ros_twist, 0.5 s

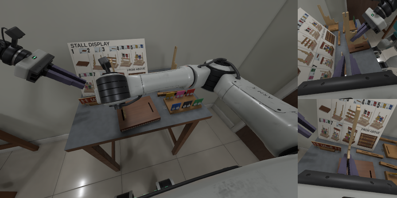R 514 28 918, 72 5 -69, 7 -100 0, 6. L 558 180 973, -1 -71 -71, -100 1 0, 19. Base. Head -14 46. Camera 148 -19 1240, 67 -17 -72, -25 -97 0

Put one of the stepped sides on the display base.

right_twist: {linear: {x: -0.016, y: 0.023, z: -0.049}, angular: {x: -0.01, y: 0.00, z: 0.02}}
right_gripper: {position: 0.000}
left_twist: {linear: {x: 0.000, y: 0.000, z: 0.000}, angular: {x: 0.00, y: 0.00, z: 0.00}}
left_gripper: {position: 0.019}
cmd_vel: {linear: {x: 0.000, y: 0.000}, angular: {z: 0.000}}
head: {pan: 0.00, tilt: 0.00}
